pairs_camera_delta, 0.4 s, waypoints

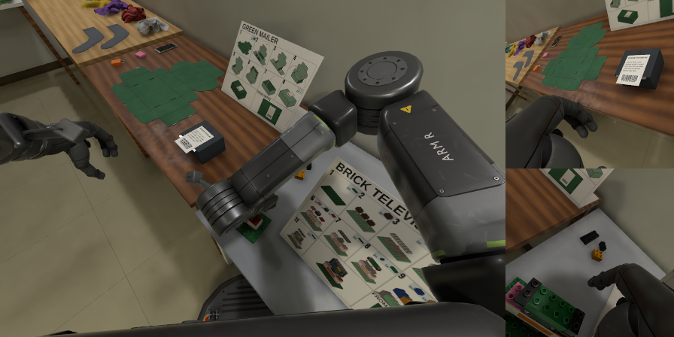R 2 103 547, -1 58 81, 61 -64 47, 96, tips 15 -12 123, 23 102 126, 6 106 125, -10 40 66, -22 39 60. L -325 -13 445, 0 59 81, 8 81 -58, 44, tips 15 -17 124, 24 -76 125, 6 -76 125, -10 -40 66, -22 -40 59. Base. Camera 635, 0 -59 -81

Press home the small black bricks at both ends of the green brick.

R: position x=-6 y=-20 z=-19 rotation rx=-0.8 ry=-13.9 rz=-19.2 grip=-27 thumb thumb_x=+0 thumb_y=+19 thumb_z=+1 index index_x=+1 index_y=-13 index_z=-1 middle middle_x=+0 middle_y=-17 middle_z=+0 ring ring_x=+0 ring_y=+0 ring_z=+0 little little_x=+0 little_y=+0 little_z=+0 | L: position x=+0 y=+0 z=+0 grip=+1 thumb thumb_x=+0 thumb_y=+0 thumb_z=+0 index index_x=+0 index_y=+0 index_z=+0 middle middle_x=+0 middle_y=-1 middle_z=+0 ring ring_x=+0 ring_y=+0 ring_z=+0 little little_x=+0 little_y=+0 little_z=-1 | base forward=+0 left=+0 turn_left=+0.0
